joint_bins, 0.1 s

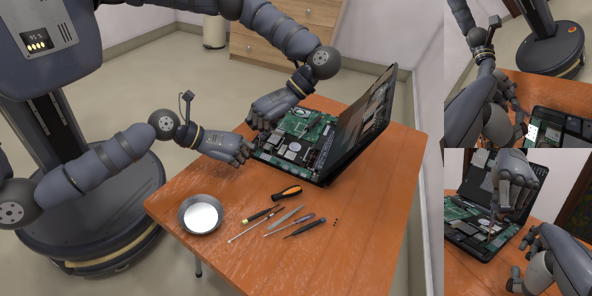R joints 29 5 -62 96 -12 -54 69, 519 150 544, 29 44 -85, 91 14 38, 17, tips 17 25 106, 17 69 107, 6 44 74, -10 40 66, -21 40 59. L joints 82 33 -96 57 125 -96 -116, 542 221 593, -5 -1 -100, 74 67 -4, 1, tips 19 -34 107, 19 -55 108, 6 -45 63, -10 -43 56, -22 -42 51. Torso joints 391. Camera 690 -290 1003, -34 65 -68, 87 49 3

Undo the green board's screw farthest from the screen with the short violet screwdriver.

128 128 128 128 128 128 128 46 128 128 128 128 128 128 128 128 128 128 128 128 128 128 128 127 128 128 127 128 128 127 0 128 128 128 128 128 128 128 128 128 128 128 128 128 128 128 128
